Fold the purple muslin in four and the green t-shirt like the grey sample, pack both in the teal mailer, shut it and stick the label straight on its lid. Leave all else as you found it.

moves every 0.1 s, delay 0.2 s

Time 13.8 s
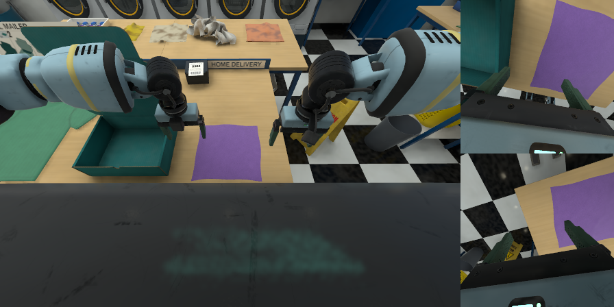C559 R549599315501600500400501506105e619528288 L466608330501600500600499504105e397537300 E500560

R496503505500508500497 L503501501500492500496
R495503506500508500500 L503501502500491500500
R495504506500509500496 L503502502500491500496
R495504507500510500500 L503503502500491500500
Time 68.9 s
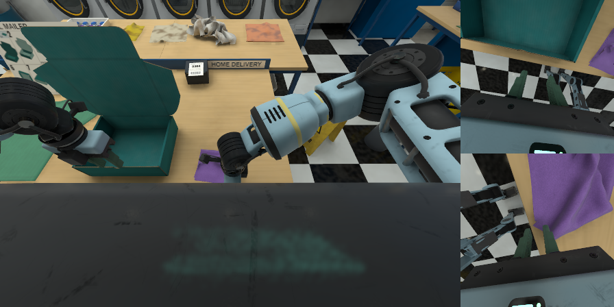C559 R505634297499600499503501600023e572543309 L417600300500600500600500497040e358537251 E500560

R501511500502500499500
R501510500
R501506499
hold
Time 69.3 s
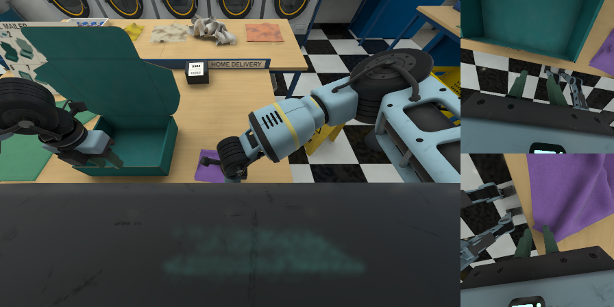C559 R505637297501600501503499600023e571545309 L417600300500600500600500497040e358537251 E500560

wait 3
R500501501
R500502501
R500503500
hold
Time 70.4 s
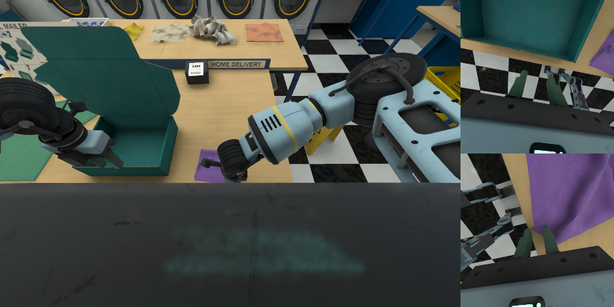C559 R505639297501600502504498600023e571547309 L417600300500600500600500497040e358537251 E500560

hold
R500502499500500500496
hold
hold
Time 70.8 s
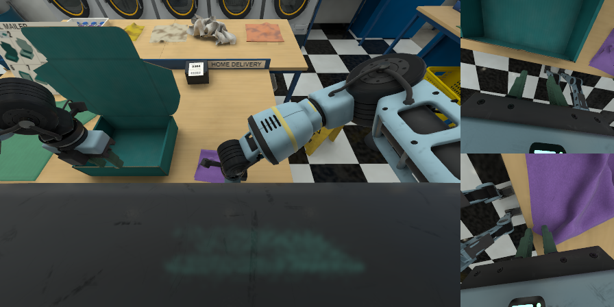C559 R505639298500600502504498600016e570547309 L417600300500600500600500497040e358537251 E500560

hold
R500502499499500500495
hold
hold
hold
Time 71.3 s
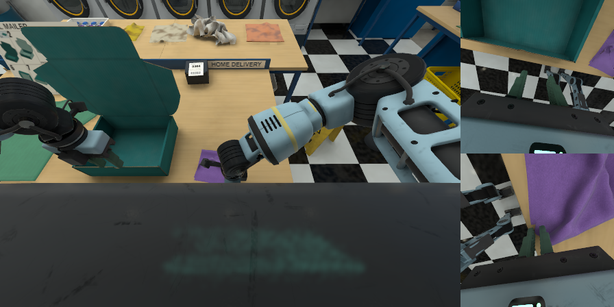C559 R505639298500600502504498600011e571547309 L417600300500600500600500497040e358537251 E500560

R501503499500500500497
R501502499500500500506
hold
hold
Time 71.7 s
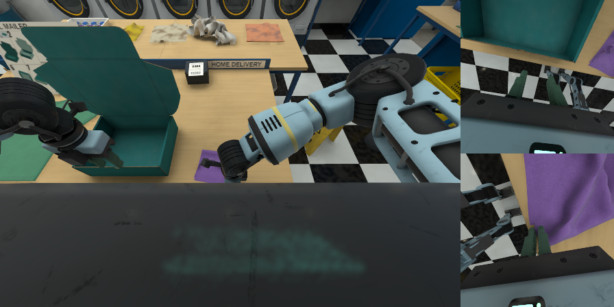C559 R505639298500600502504498600006e571547309 L417600300500600500600500497040e358537251 E500560

R501503500499500499497
hold
R501502499
R500502499500500500505
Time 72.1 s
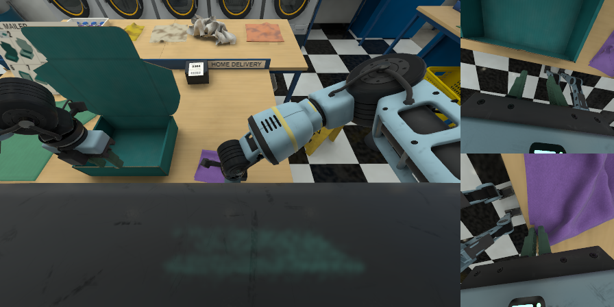C559 R505639298500600502504498600002e571547309 L417600300500600500600500497040e358537251 E500560

hold
R501503499500500500495
hold
R501502500
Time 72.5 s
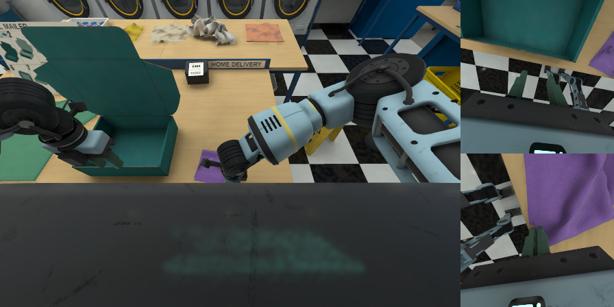C559 R505639298500600502504498600004e570547309 L417600300500600500600500497040e358537251 E500560

hold
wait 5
R500500500499501500500
R499497500
R498493501499502500500
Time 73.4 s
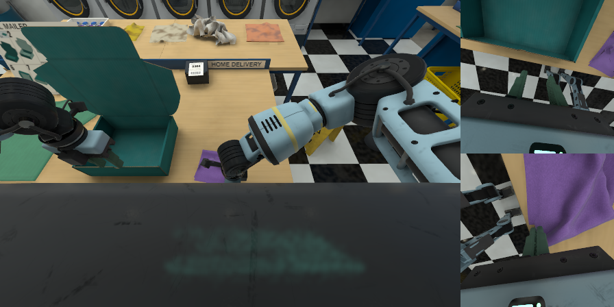C559 R505639298500600502504498600002e571547309 L417600300500600500600500497040e358537251 E500560

R498489502499503500500
R498488502499504500500
R498489502499504500500
R498491502499503500500
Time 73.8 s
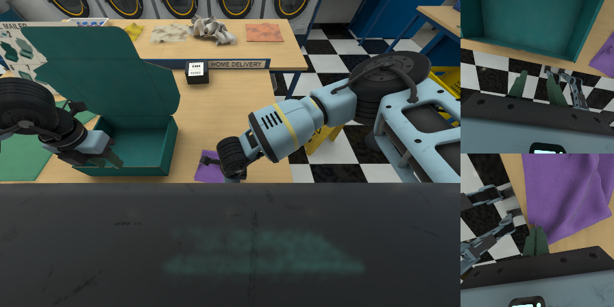C559 R505637298500600501507499600002e571546309 L417600300500600500600500497040e358537251 E500560

R498493502499502500500
hold
R500499500
hold
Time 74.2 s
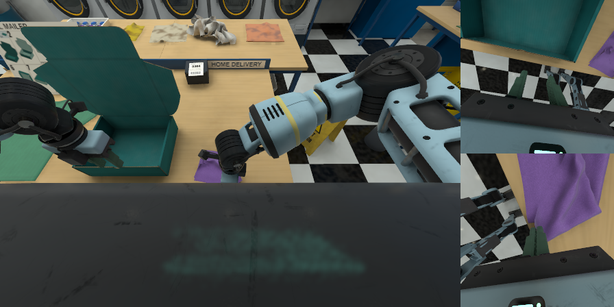C559 R504632299500600499512501599002e572543309 L417600300500600500600500497040e358537251 E500560

hold
R500495501500502500500
R500490502500503500500
R500487503500503500500
R499487503500503500500
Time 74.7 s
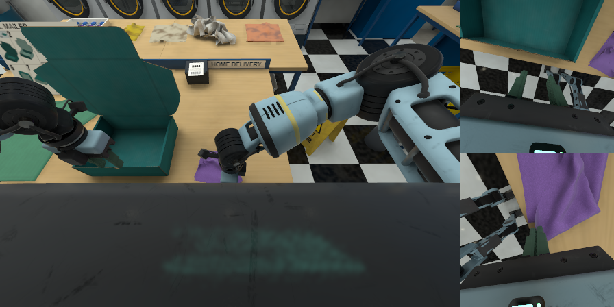C559 R504631299500600499513501599002e572543309 L417600300500600500600500497040e358537251 E500560

R499487503500504500500
R499487503500504500500
R499486504500504500500
R498485504500505499500
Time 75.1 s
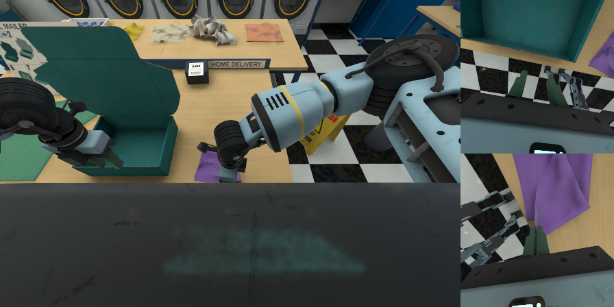C559 R504625300500600499519501598002e573539309 L417600300500600500600500497040e358537251 E500560

R497485504500505499500
R497485505500505500500
R497486505500506500500
R496487506501506500500e497490500
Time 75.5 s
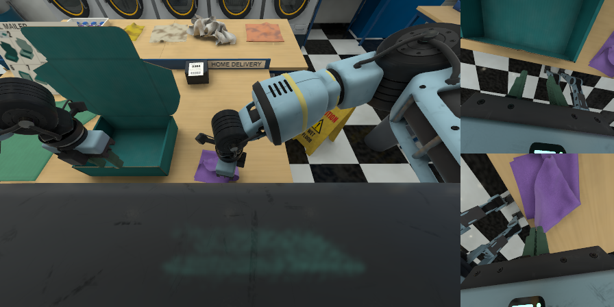C559 R503619302501600500524500597002e573536309 L417600300500600500600500497040e358537251 E500560

R495490506500506500500e496491500
R494493506500507500500
R492496507500508500500
R491500509500509500500
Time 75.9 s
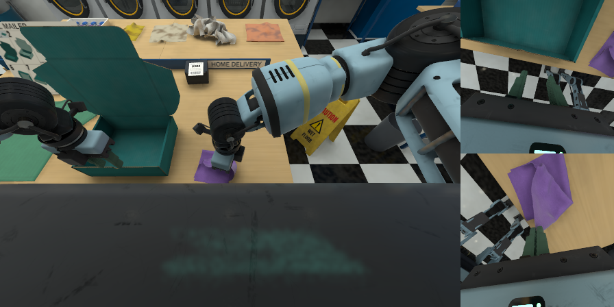C559 R501613304500600500533500594002e573532309 L417599300500600500600500497040e358537251 E500560

R487503510500510500500
R484504510501510500500
R481505509501510500500
R481506509500510501500
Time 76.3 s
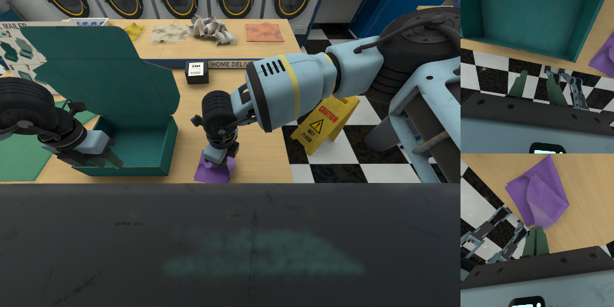C559 R497613308501600500545500589002e569533309 L417599300500600500600500497040e358537251 E500560

R482507507500510501500
R483508504500509500500
R484511502500508500500
R484513501500507500500
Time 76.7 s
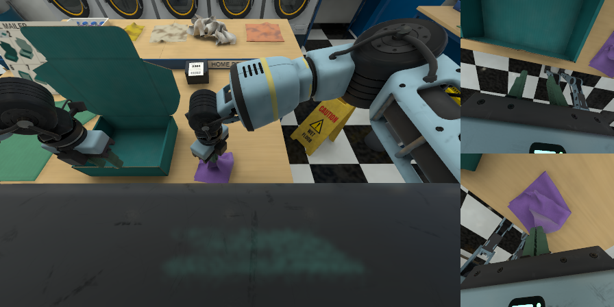C559 R488616312500600500560500580002e559537309 L417599300500600500600500497040e358537251 E500560

R485514501501507500500
R487515501500506500500
R489515501500506501500
R490514500500506501500
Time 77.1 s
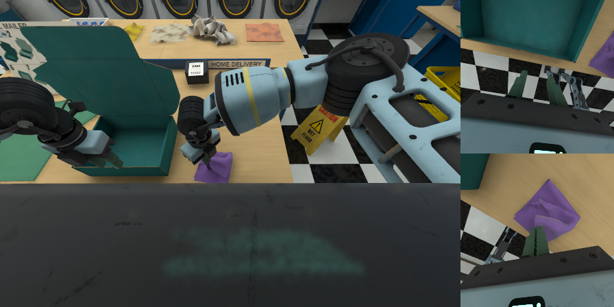C559 R482622313501600500568499573002e552541308 L417599300500600500600500497040e358537251 E500560

R492513500501504500500
R493512500500503500500
R494510498
R495509497
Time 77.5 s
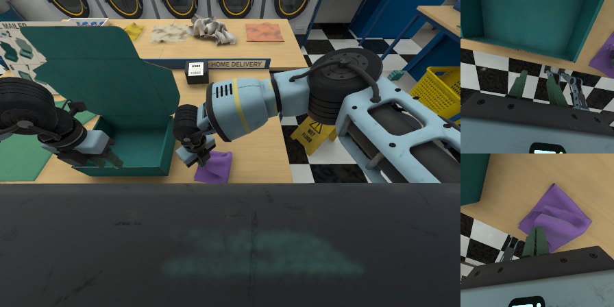C559 R478627313500600500573499569002e549545308 L417599300500600500600500497040e358537251 E500560

R495509496
R496509496
R497508495
R498506495
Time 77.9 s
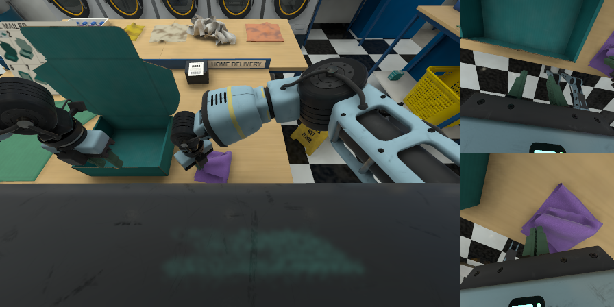C559 R475632312500600500574500568002e546548307 L417599300500600500600500497040e358537251 E500560

R498506495
R498506495
R498506495
R498505496
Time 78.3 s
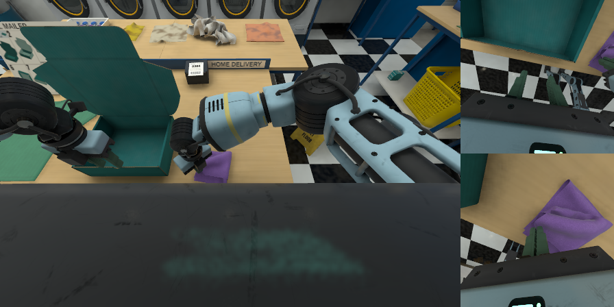C559 R474635310500600500574500568002e544550306 L417599300500600500600500497040e358537251 E500560

hold
hold
hold
R500500500500500500510
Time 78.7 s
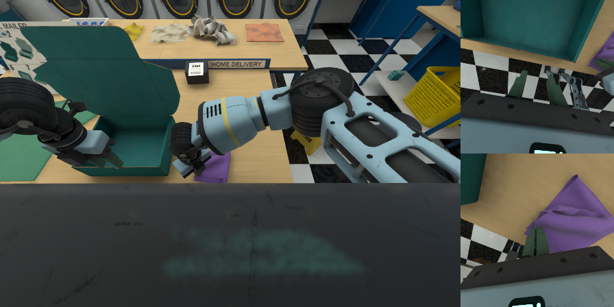C559 R474636308500600500574500568002e544551306 L417599300500600500600500497040e358537251 E500560

R500500499500499500512
R499501498
R498501498
R497501497
R495500495
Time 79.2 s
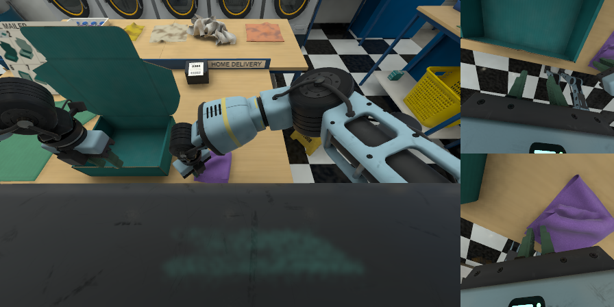C559 R474637308500600500573500568014e544551306 L417599300500600500600500497040e358537251 E500560

R492500492
R491501491
R491501491
R492501492500500500503
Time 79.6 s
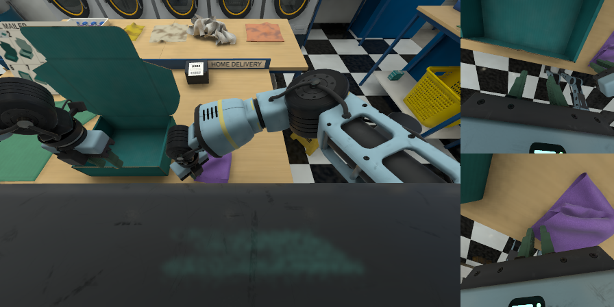C559 R471637306500600500573500568014e541551305 L417599300500600500600500497040e358537251 E500560

R494500494
R496500496
R497496498500497500500
R499493499500494500500
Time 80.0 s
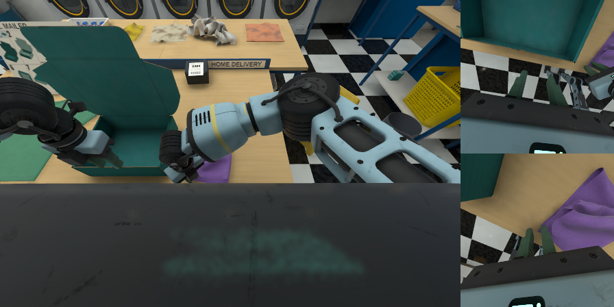C559 R468637303500600500573500568017e538552304 L417599300500600500600500497040e358537251 E500560

R500488500500492500500
R501486500500492500503
R501486500500492500500
R501489500500492500500
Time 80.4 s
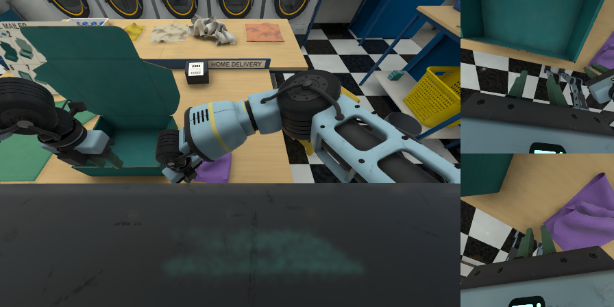C559 R467633302500600500567500575018e538549305 L417599300500600500600500497040e358537251 E500560

R501493501500489500500
R501496503500486500504
R502497505500485500500
R504497507500485500500
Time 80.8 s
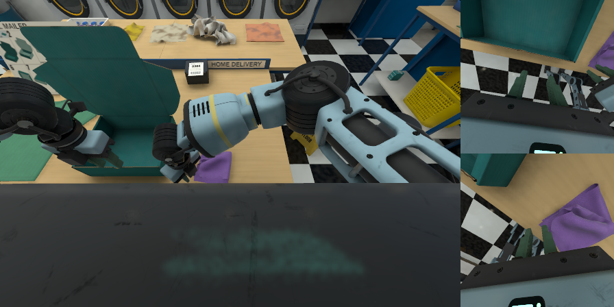C559 R468629302500600500557500582020e539547305 L417599300500600500600500497040e358537251 E500560

R505498509500485500500e504495501
R505498511500485500503
R506498513501485500500
R507499514500485500500
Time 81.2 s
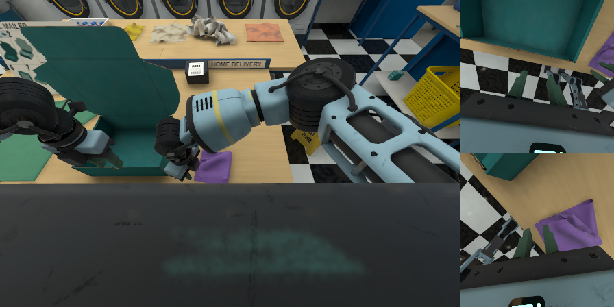C559 R469628305500600500536500593024e541546306 L417600300500600500600500497040e358537251 E500560

R508499516500485500500
R508500517500485500503
R508500518500485500500
R508499518500486500500
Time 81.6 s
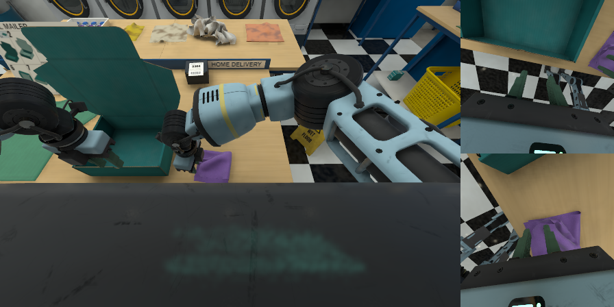C559 R472628311500600500514500599027e544546307 L417600300500600500600500497040e358537251 E500560

R505500511500491500500
R502500504
hold
hold
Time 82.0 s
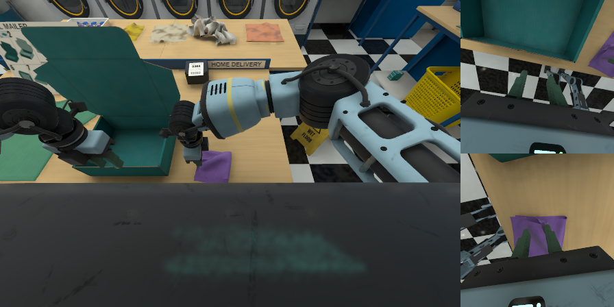C559 R475628318500600500495500600030e546546307 L417600300500600500600500497040e358537251 E500560

R503500499500500502500 L501500500499498499500
R506499498500500503500 L503500500499495499500
R508498499500501503500 L504500500498494499500
R508499498500501503500 L504500500498494498500
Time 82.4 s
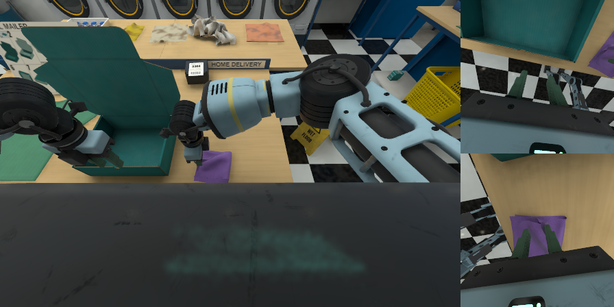C559 R476628318499600500495500600030e548546308 L417600300500600500600500498040e358537251 E500560

R509499498500501504500 L504500500498493498500
R510499498500501504500 L505500499498492498500
R510499499500501504500 L506500500498492498500
R511499498500500504500 L506500500498491498500
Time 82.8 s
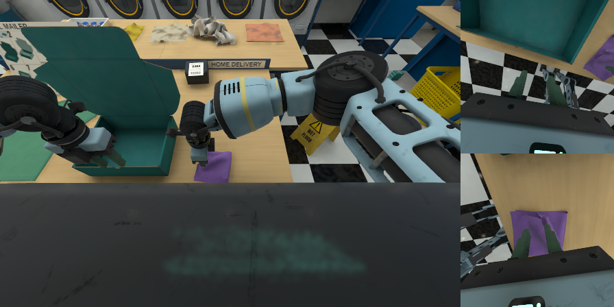C559 R480627317494600500496500600030e554545309 L419600300503600497600497508040e359537253 E500560

R512498498500500505500 L507500500498490498500
R512498498500501505500 L508500500498490497497
R512499497499501506500 L510500500497489497500
R513499497499501506500 L511500500497488497500
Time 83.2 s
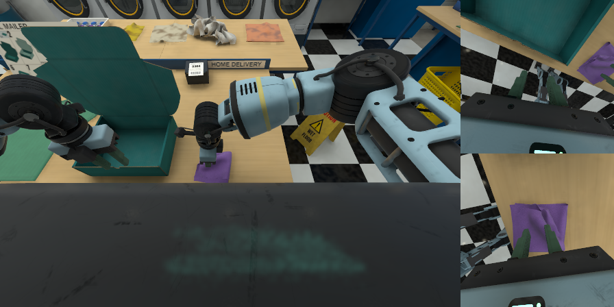C559 R484626316487599501497499600030e563545309 L422600300506600494598495521040e359537254 E500560

R514499497500501507500 L512500501497487497500
R514498497500502507500 L513500501496486496500e503496507
R513499497499502508500 L514500501496485496500
R512499497499501508500 L516499502496484496500
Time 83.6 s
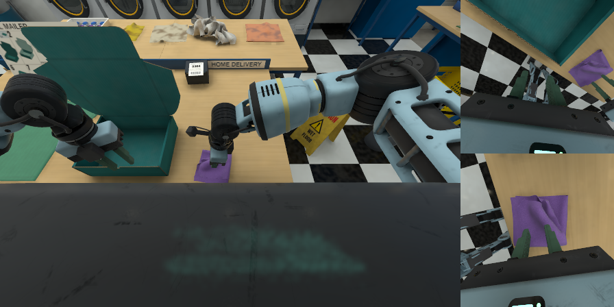C559 R490626315478598501498499600030e573545309 L426600300512599492592492539037e360537257 E500560

R511500497500501508500 L517500502496484496500
R510498498500501509503e525502495 L518500502496483496497
R508498497500502509500 L519500502496483496500
R505499497500502508500 L521500503496483496500e504497510
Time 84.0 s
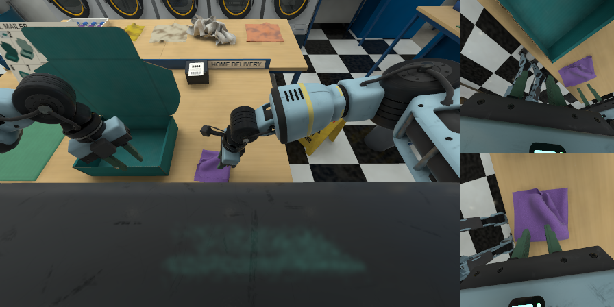C559 R495626314467594501501499600030e585547307 L433600301520597489580490560037e362536260 E500560

R502499498500501507500 L524502505496482495500
R501500498499501506500 L526507506496482495500
R501501498 L528512507495482496500
R501501499500500501500 L531515508496482496500
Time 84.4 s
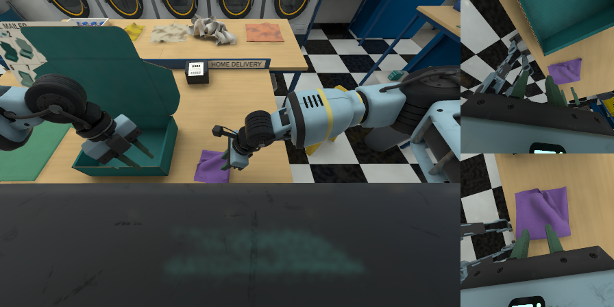C559 R497625312455589503503499600033e593549304 L442600302529595490560490579034e364535265 E500560

R501501499 L532517509496483495500
R501502498 L531519509496483495497e514506522
R501503498 L529520509496483496497
R501503498 L526520509497484496500
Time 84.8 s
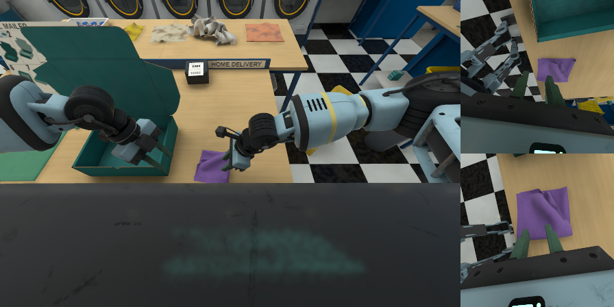C559 R498625311453588502504499600033e595550303 L457607305539592492534494594034e371538276 E500560

R500503498 L523518507497485496500
R500503498 L519517506497486496500
R500503499 L515515505498491497500
R500503499 L512514503499496499500
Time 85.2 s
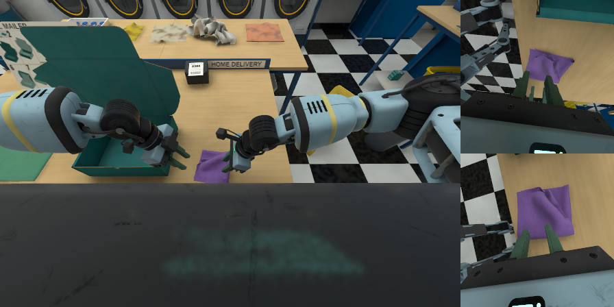C559 R498626310453588502504500600033e595551303 L467614308545589496513498599031e375542282 E500560

R500503499 L510513502500498500500
R500503499 L508512502
R500503500 L507512501
R500503500 L506511502
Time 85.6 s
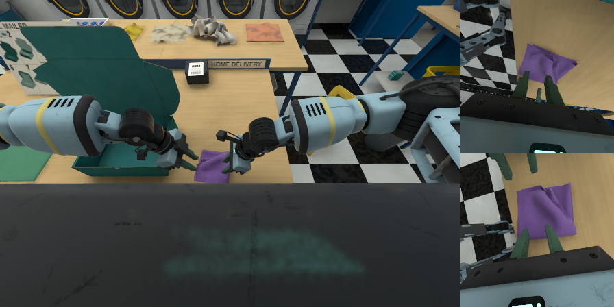C559 R498627310453588502504499600033e595552303 L473620310547588498504500600031e379546286 E500560

R500503500 L506510502e507502506
R500502500 L505509501
R500502500 L504508501
R500503499 L503509500
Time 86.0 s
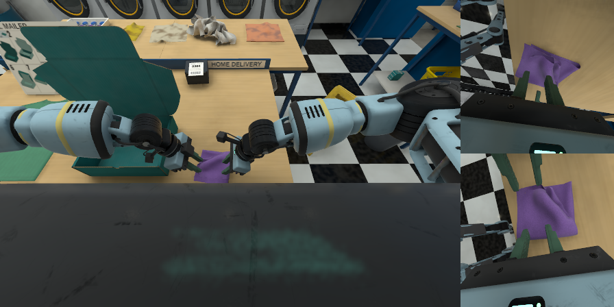C559 R498629310453588502504500600033e595553303 L476625311547588498504500600031e383548289 E500560

R500502499 L503508501
R500502500 L502507501
L501504500
hold
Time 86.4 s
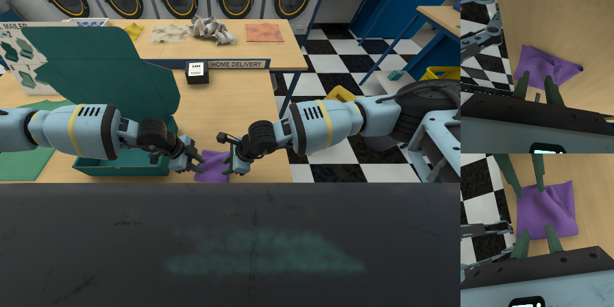C559 R498630310453588502504500600033e595553303 L478630311547588498504500600031e385551291 E500560

hold
R500502500 L500502500
R499504500 L500505500
R499507499 L499507499
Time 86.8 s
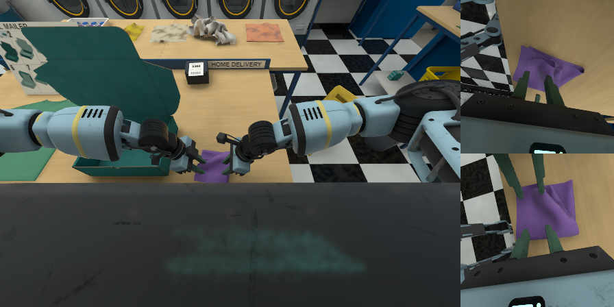C559 R498630310453588502504500600033e595554303 L478630311547588499504500600031e385551291 E500560

R499509499 L498508499
R498510499 L498509499
R498509500 L498509500
R499508500 L499507500
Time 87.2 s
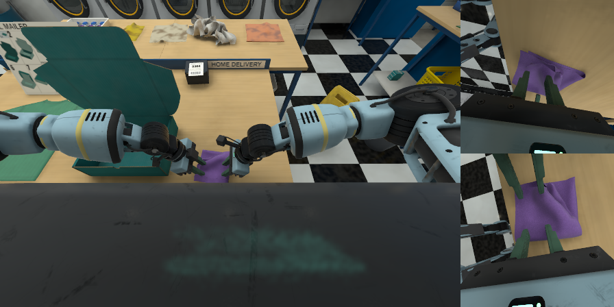C559 R498634310453588502504500600033e594555302 L477633311547588498504500600031e385552291 E500560

R499506500 L499505500
R499503500500500500497 L499503499
R500500500500500500496
L500500500
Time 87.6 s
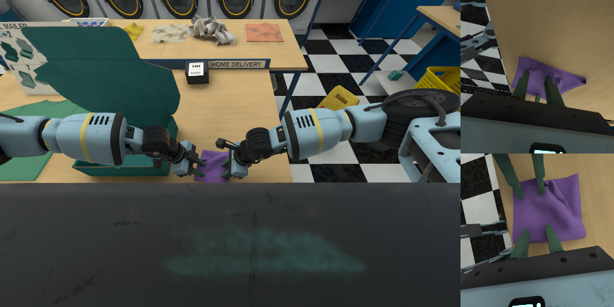C559 R497637310453588502504500600029e593558302 L476636311547588498504500600031e385554290 E500560

R500500500500500500503
hold
hold
hold
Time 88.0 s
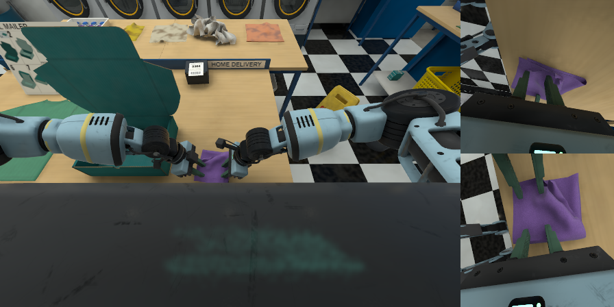C559 R497637310453588502504500600032e593558302 L476636311547588499504500600031e385554290 E500560

L500501500
R500502500 L500502500
R500503500 L500503500
R500503500 L500503500
R500502500 L500503500
R500502500 L500503500
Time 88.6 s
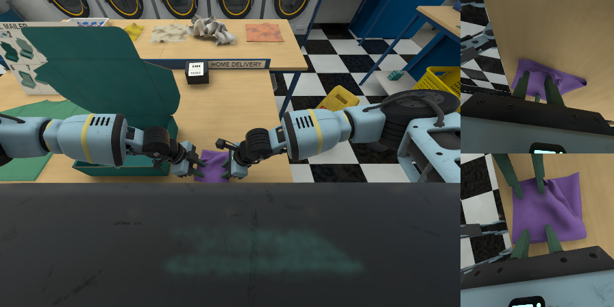C559 R497637310453588502504500600032e593558302 L476637311547588498504500600031e385555291 E500560

R500502501
R500502501
R500502500500500499495 L500503500500500500496
hold
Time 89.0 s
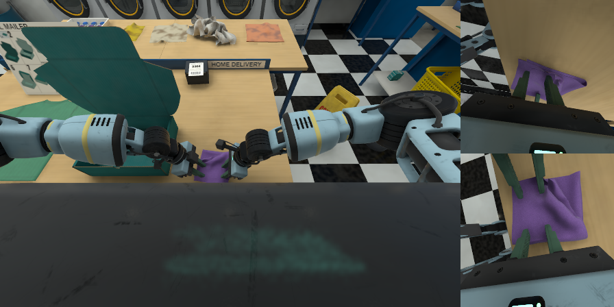C559 R497638310453588502504500600032e593559302 L477637311547588499504500600031e385555291 E500560

R501503501
R501502501500500500500
R501502501500500500496 L500503500499500500495
hold
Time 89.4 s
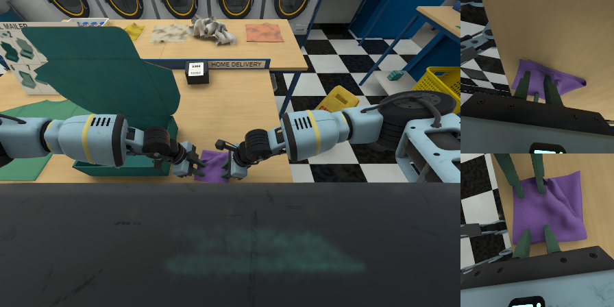C559 R497638310453588502504500600027e593559303 L477637311547588499504499600028e385555291 E500560

hold
R500503501 L499503500500500501500
R500503501500500500496 L499503500500500501496
hold
